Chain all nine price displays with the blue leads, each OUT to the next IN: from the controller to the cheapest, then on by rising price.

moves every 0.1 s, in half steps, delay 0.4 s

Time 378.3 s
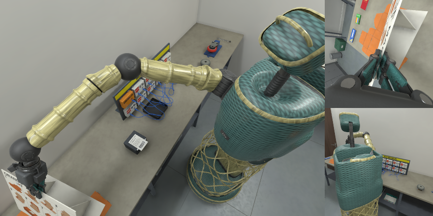C554 R366681281482587454532549581003e461612390

R570494523501462498500
R569494521501462498500
R568494518498462499500
R565494520498462499500e495514542
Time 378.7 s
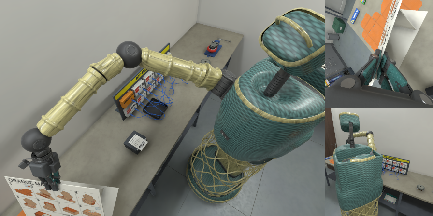C554 R382678286495587451508549587003e461609405

R565496522500460500500
R565498522500460500500
R565496520499462498500
R563492519499462498500
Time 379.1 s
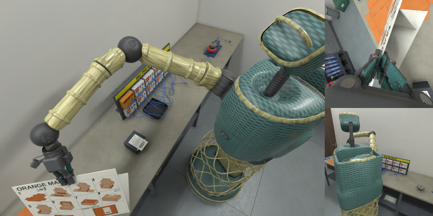C554 R397677291509587452484549585003e461609414

R563494519498460499500e497512520
R563494519498460499500e497512520
R563496521501462498500e498510516
R563494521501462498500
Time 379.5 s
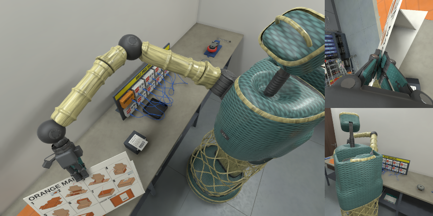C554 R410676295522587457460549577003e461610420

R565496520498462499500
R566494518498462499500
R565494520501462498500
R565494522501460498500e498506506
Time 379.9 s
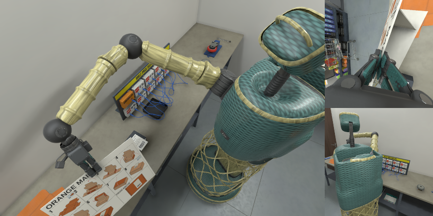C554 R424675300534587465439549562003e461612424

R565496522499460498500
R566494522499462498500
R568494523499462498500
R571494521500462500500e502498507
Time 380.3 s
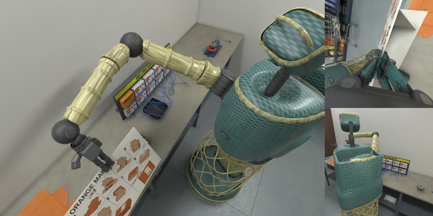C554 R437674304542587476424549543003e461611426

R573494522501462498500e500500506
R574494524501464498500e503496505
R574492524501466498500e502496507
R572492524501468498500
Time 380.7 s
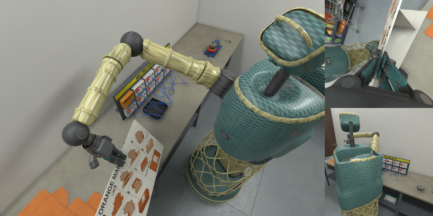C554 R451673309548587489415549519003e462611428

R566494522499472498500
R561496519501476498500
R555496517501482498500
R548494515501484498500
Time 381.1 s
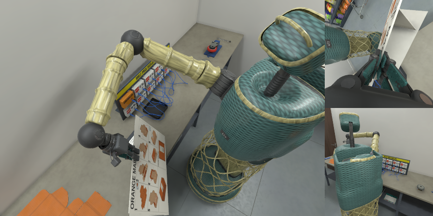C554 R467672315548588503413548495003e462610429

R538494512501488498500e501502504
R530496510501492498500
R521498506501494498500
R512496503
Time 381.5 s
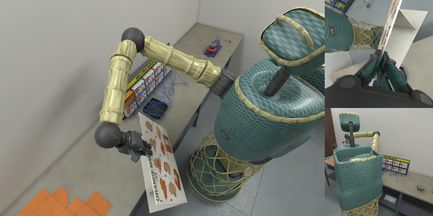C554 R480671319547587512415548479003e463608430

R506498500
R502498499501500498500
hold
R500498500
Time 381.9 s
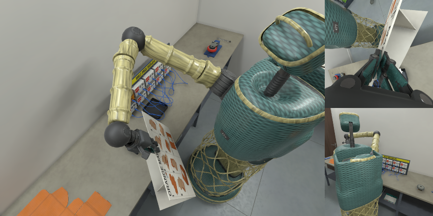C554 R487671321546587515417549473003e464607431

hold
hold
R502498501
hold
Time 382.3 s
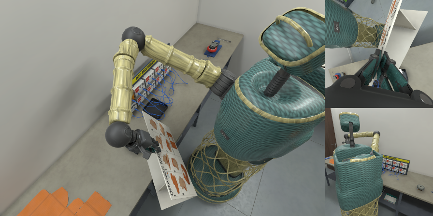C554 R487671321547587516417549473003e464607431

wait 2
B500500498
B500500492
B500500483
B500500473
R501498504 B500500463
B500500454
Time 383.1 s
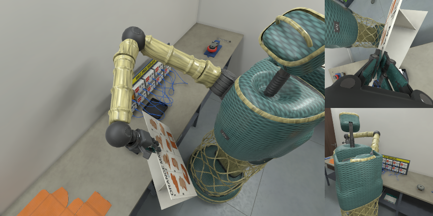C554 R487671322547587515417549473003e464607431

B500500447
B500500440
B500500434
R500498502 B500500429
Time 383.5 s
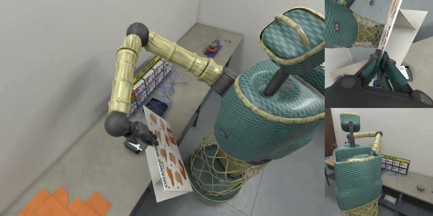C554 R485671332548587512415549480003e469607443

B500500424
B500500421
B500500419
B500500418
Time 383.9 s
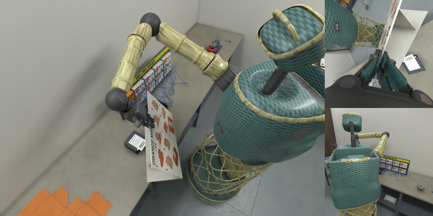C554 R481671356549587503413549495003e485607468

B500500418
B500500420
B500500422
B500500425
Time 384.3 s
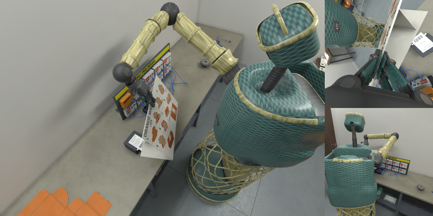C554 R482671389549587492414549515003e513608497

B500500430
B500500436
B500500443
R499498496 B500500450
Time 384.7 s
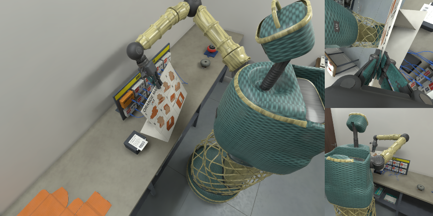C554 R492671422545587480420549535003e547608519

B500500458
B500500467
B500500476
R497498497 B500500485
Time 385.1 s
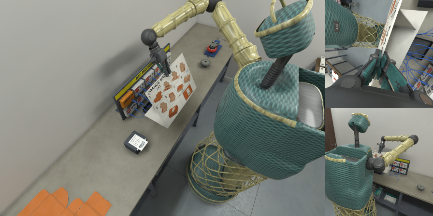C554 R505671446540587472429549550003e578608530

hold
R497498497
hold
hold
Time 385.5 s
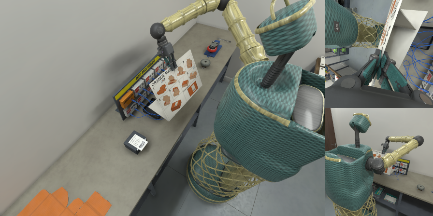C554 R514671457537587468434549557003e596607533

hold
R506500503
R511500509
R521502516
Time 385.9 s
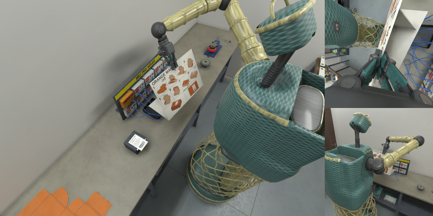C554 R514671458537587468435549558003e597607533

R534504523499498499500
R546508533499496499500
R556510543500494500500e562522526
R569512553500494500500e576528529
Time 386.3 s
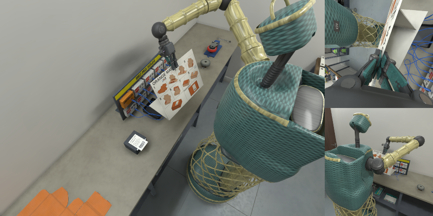C554 R516671458537587468435549558003e598608534

R579514557499494499500e587530529
R583514562499492499500e593530527
R584514563499490499500e593536524
R584516563499490499500e596540521
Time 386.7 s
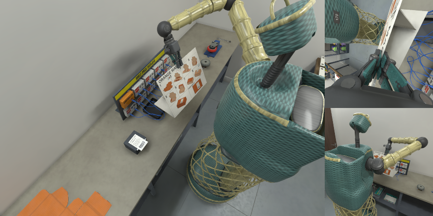C554 R525673465538587469433549556003e609610538

R584518563499490499500e597544517
R586518565499490499500e597546511
R583522562499490499500e595550508
R573540555499490499500
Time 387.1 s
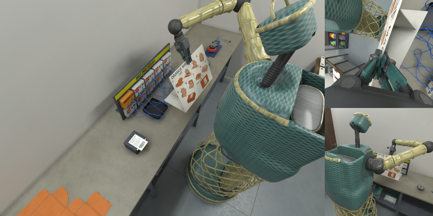C554 R542677478539587471430549552003e628617544

R559564543500492497500
R534586526500492497500
R511598511499492499500
R491600508e481534510
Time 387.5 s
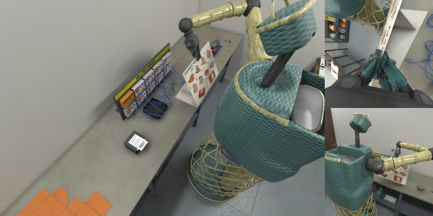C554 R561681492541587474426549546003e649627546

R476594515
R449566533
R424536549
R409514553e418490505
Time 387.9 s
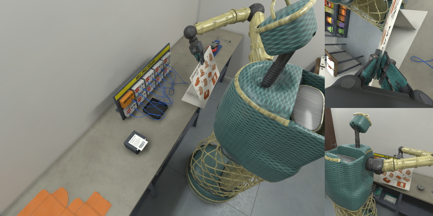C554 R569699499543587476423549541003e657636548

R407502554e418490502
R412500556e424490499
R417500553e426490496
R425500546503498500500e434492495
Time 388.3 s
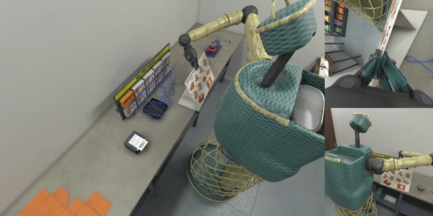C554 R559714506544587475424550541003e647639549

R433500540e442496495
R443500533
R453500529
R462500524
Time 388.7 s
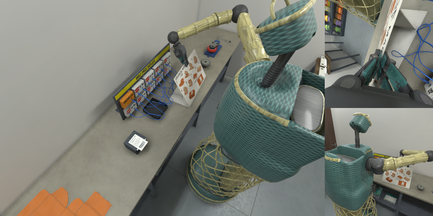C554 R541714518544586475424551541003e630637549

R470500518
R480500511
R487502507
R493504504
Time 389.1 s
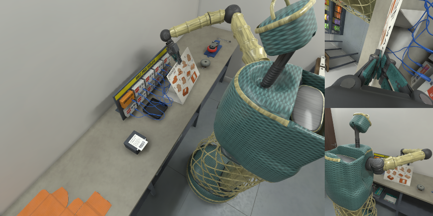C554 R528714525544586476424551540003e618636548

R499506501
hold
hold
hold
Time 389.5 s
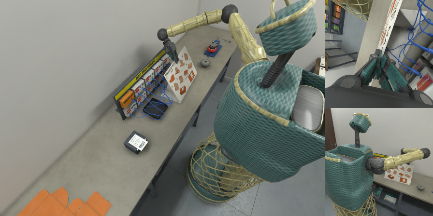C554 R524714528544586476423550540003e614636547

R500504500
R500502500501502501528
hold
hold
R499498499503500500500
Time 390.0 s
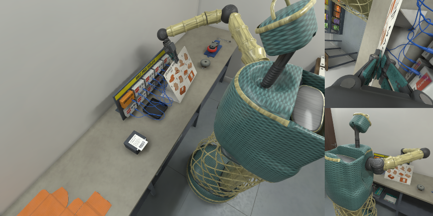C554 R523714529544586476423550540003e613636547

R497494497
R494486500
R490476504e496498499
R483454505
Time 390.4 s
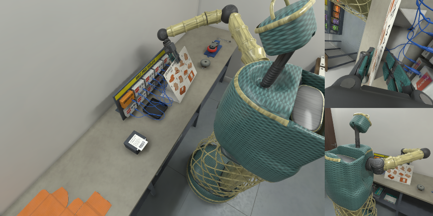C554 R523715529544587476423550541034e614636547

R480432505e487458487
R492416494503500506500e507436485
R509412477506500511540
R529416464512500524540
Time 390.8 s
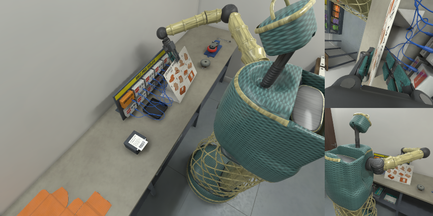C554 R522711530544587477423549541034e613635547

R539424459518500536540
R544432457522500540520e620484503
R546440455522500540500e617500503
R540452458517500534500
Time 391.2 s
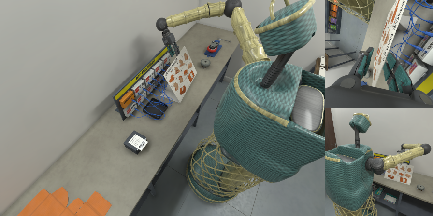C554 R521694527538590480420543542048e615624545

R533462465511500526500
R523474478505500514500
R514484486503500506500
R506494494
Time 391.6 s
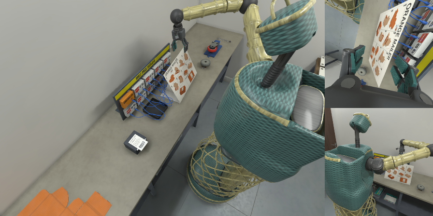C554 R531680518510599495412511547080e639620545

hold
hold
hold
R497498497
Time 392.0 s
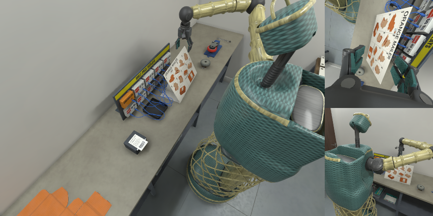C554 R536675513500600500412500547080e651621544

hold
hold
hold
R501500499
hold
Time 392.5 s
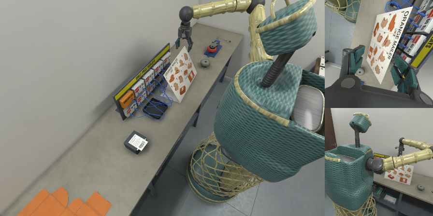C554 R536675513500600500412500547080e651620544

hold
hold
hold
hold
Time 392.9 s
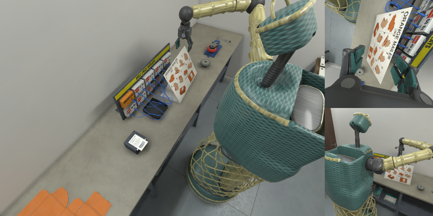C554 R535675513500600500412500547080e651620544

hold
hold
hold
hold
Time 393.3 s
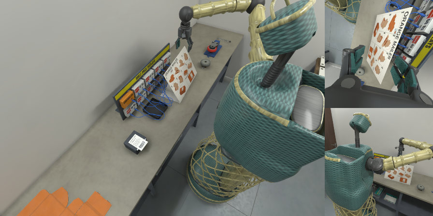C554 R536675513500600500412500547080e651620544

done
